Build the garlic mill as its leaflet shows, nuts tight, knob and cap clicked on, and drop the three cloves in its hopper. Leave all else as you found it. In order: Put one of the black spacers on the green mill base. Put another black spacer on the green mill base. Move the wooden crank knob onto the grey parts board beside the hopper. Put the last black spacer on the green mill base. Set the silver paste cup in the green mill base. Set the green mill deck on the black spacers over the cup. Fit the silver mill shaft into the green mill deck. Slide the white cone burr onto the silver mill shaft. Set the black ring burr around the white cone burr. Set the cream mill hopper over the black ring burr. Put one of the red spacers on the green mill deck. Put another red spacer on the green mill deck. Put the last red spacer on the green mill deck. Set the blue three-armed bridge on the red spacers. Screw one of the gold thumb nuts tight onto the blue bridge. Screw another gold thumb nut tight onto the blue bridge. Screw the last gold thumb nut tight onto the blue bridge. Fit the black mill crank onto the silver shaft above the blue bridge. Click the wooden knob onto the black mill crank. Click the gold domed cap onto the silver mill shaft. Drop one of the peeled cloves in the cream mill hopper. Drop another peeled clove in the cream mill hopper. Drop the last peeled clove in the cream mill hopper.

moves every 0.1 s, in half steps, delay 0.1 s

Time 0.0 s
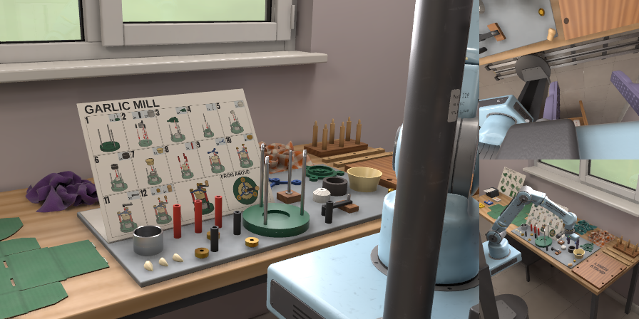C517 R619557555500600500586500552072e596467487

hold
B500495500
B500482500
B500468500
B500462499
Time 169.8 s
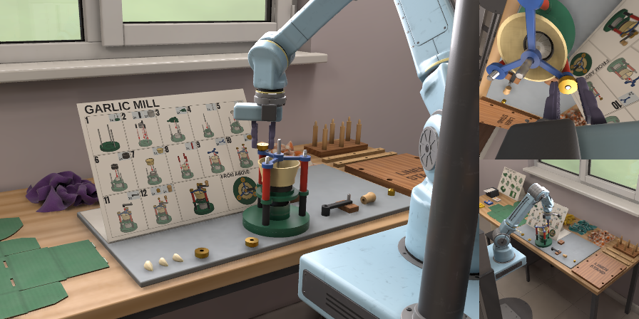C517 R516576536500600500402500520025e572474507

R495500489500610498500
R494500489500610498500
R492500492500610498500
R490502494500612498500
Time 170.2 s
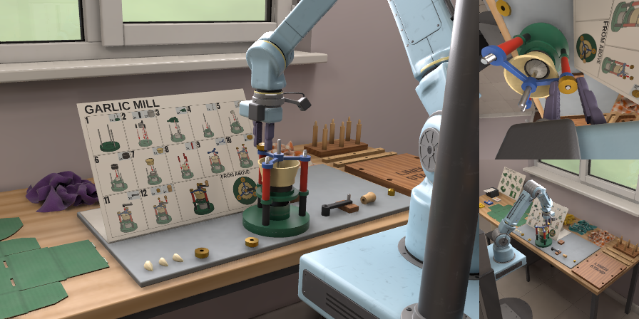C517 R515576534499600500447500585025e565470502

R489502496500610498500
R489502498498614498500
R490502500498610500500
R492502502500586500500
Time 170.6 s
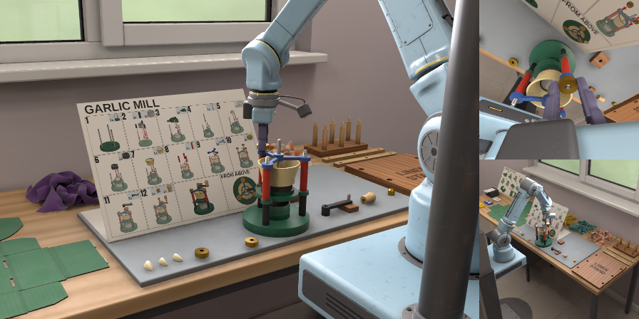C517 R512576534499600501527500596025e558468496

R496502501500558498500
R498502500498542498500
R498502500498538500500e494502499
R498502500500538500500
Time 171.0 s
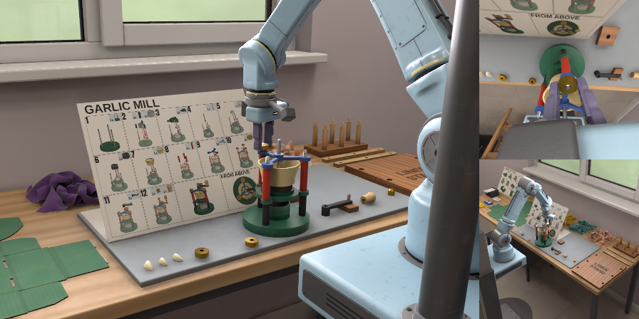C517 R511576534500600501570500572025e553468494

R498502500500540500500
R497502503498562500500
R495502507498590500500
R498502509498606500500
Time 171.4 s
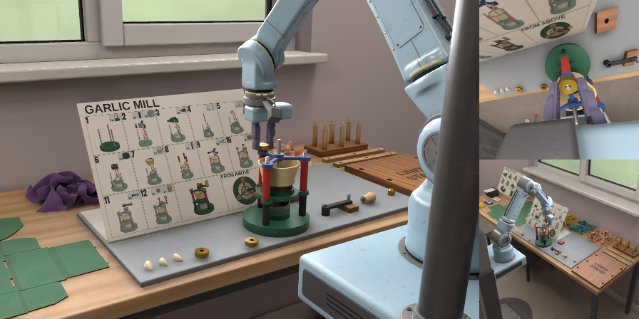C517 R510576535500600501590500543025e550468492

R498502511498608500500
R500502510500600500500
R502502508500588500500
R504502507500584500500
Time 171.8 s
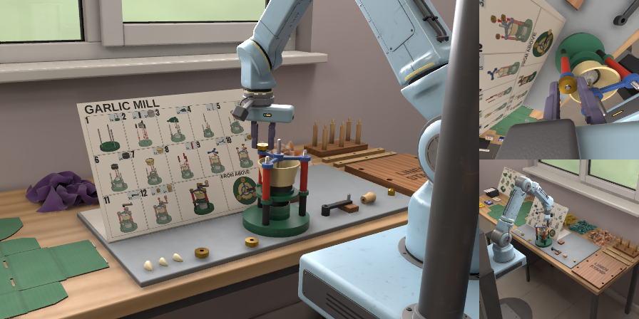C517 R510576538500600501595500468025e544469489

R506502507500580500500
R505502505500562500500
R498500498500474500500
hold
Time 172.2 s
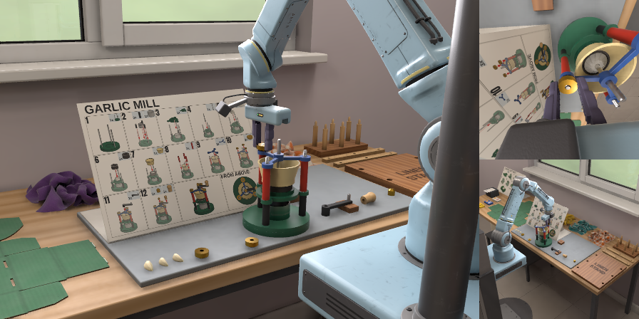C517 R511576539501600501564500423025e539470486

hold
R500500500
hold
R500500500500506500500
R502500502500526500500
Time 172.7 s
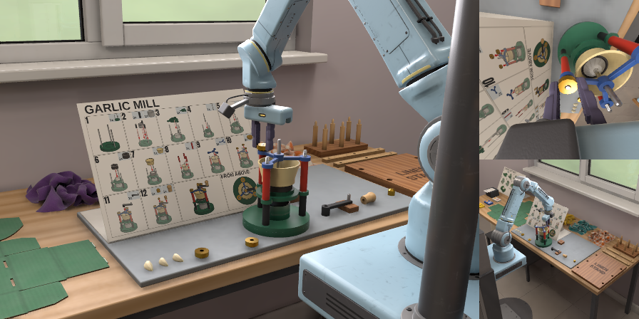C517 R510576538500600501578500438025e541470487

R503500503500542500500
R505500503500548500500
R505500503500544500500
R502500502500532500500
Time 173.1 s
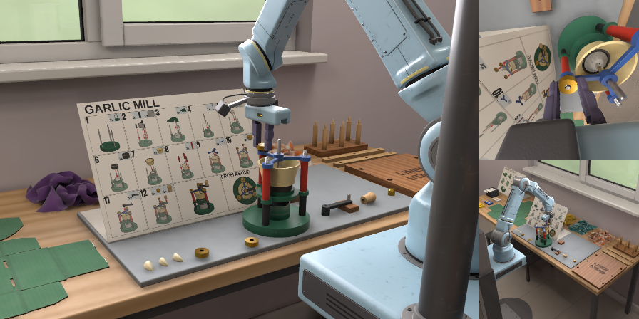C517 R511576539501600501561500421025e539470486

R502500502500522500500
R502500502500520500500
R500500500500494500500
hold
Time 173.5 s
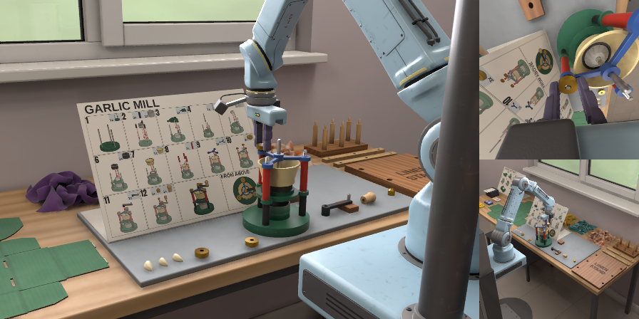C517 R511576539501600501546500411026e538470485

hold
R500500500500500500500
hold
R500500500500500500512
hold
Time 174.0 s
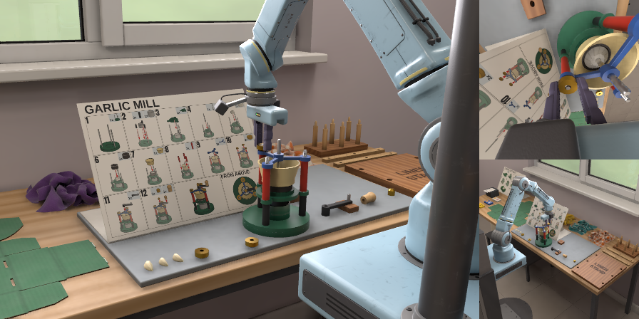C517 R511576539501600500551500414025e538470485

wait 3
R500500498
hold
hold
R497478503
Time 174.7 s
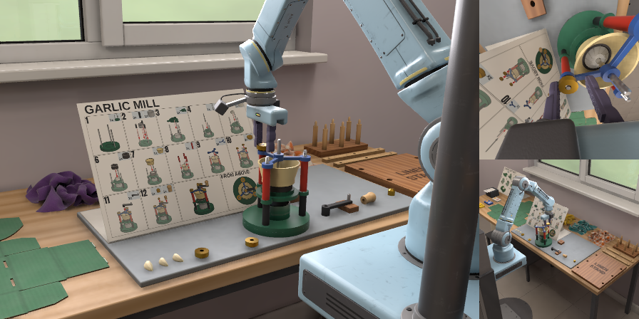C517 R511576539501600501551500414037e538470485

R493456504500496500503
R490444490500486500500
R485448470500472500500
R485472440500456500500
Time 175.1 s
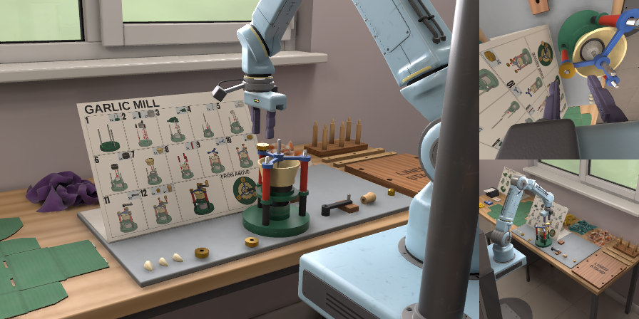C517 R509567538501600501558500418040e540467482

R487502415500444500500
R486522401500436500500
R487528396500434500500
R487532394498432500500
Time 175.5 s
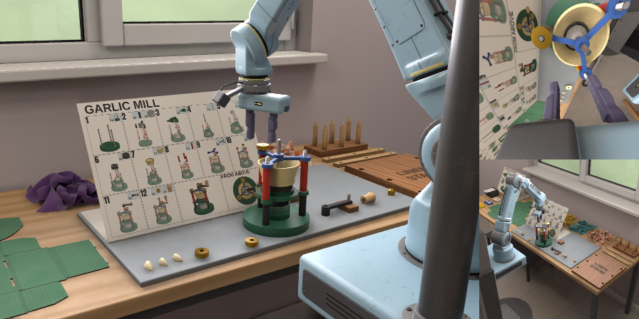C517 R506568520500600501586500450040e544462474

R487538396498432500500
R491556412500436500500
R492574428500440500500
R494592454500448498500
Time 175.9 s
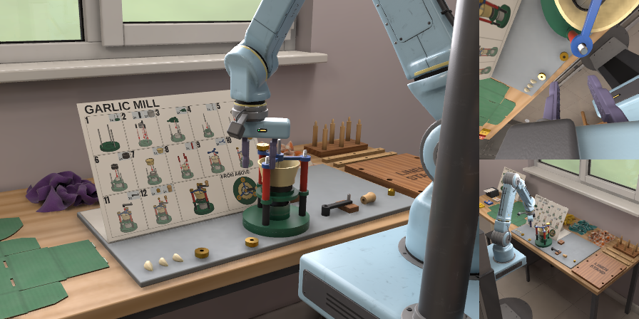C517 R504578499500600501600500498040e543460470

R497602478500458500500
R500606492498466500500
R500596498500474500500
R500576500500484500500
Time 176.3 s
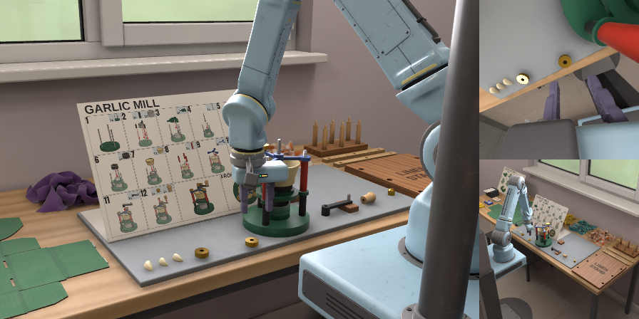C517 R503600494500600500596500528040e530471478

R500548500500494500500
R500522502
R500506500
hold
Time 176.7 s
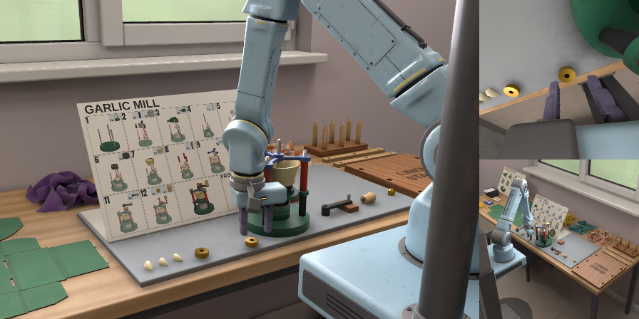C517 R503610494500600500594500533040e522480483

hold
hold
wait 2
R494514501
R490526502500498500500
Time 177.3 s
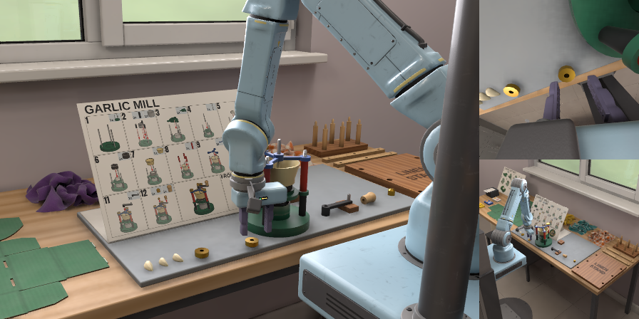C517 R503609494500600500595500533040e522480483

R492530502
R498522500
R502514500
R504504501
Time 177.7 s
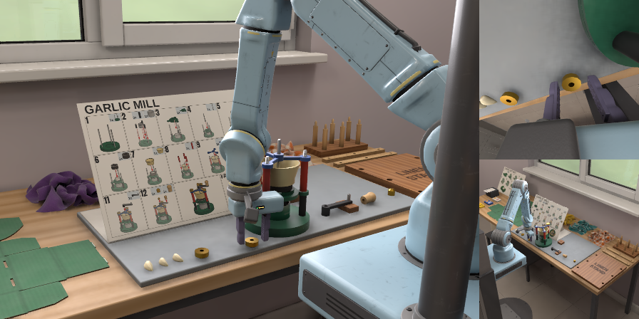C517 R502615494500600500594500534040e519485485

R504500501
hold
R500500500500500500482
R500500500
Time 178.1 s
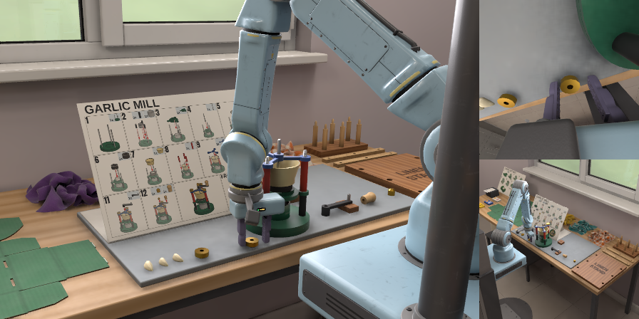C517 R502615495500600500594500534040e519485485

hold
hold
hold
hold
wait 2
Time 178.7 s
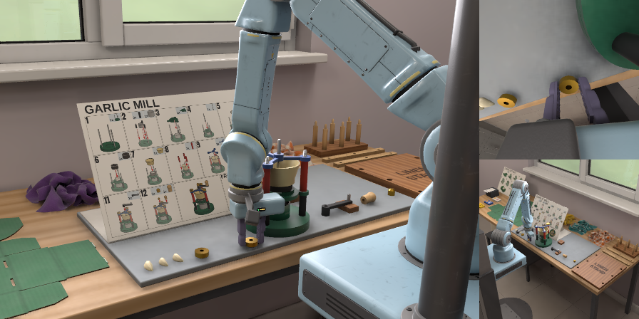C517 R502615495500600500594500534027e519485485

hold
R500500500500500500493
R500500500500500500504
hold
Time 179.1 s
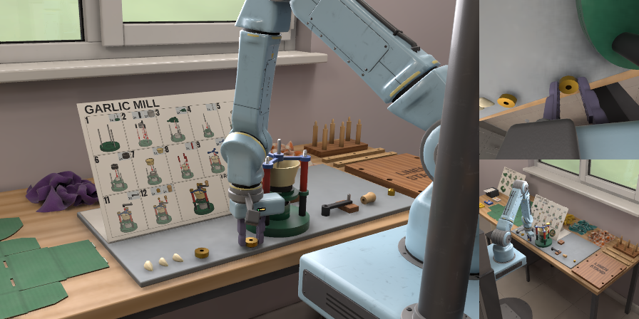C517 R502615495500600500594500534027e519485485

hold
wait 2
R500480500
R500454500
R500426500
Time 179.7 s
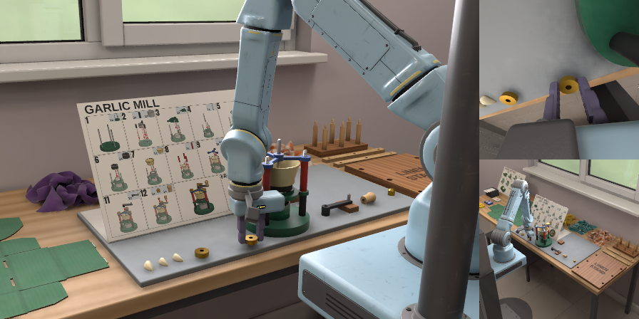C517 R502612495500600500594500534027e519484484

R500408500
R505398503500494500500
R510396510500484500500
R520398518500472500500
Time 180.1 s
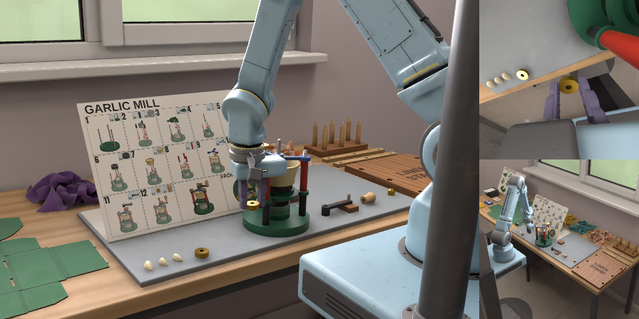C517 R503592495500600500593500537027e532470478

R528404525500460500500
R537408531500448500500
R543412538500438500500
R546416539500436498500
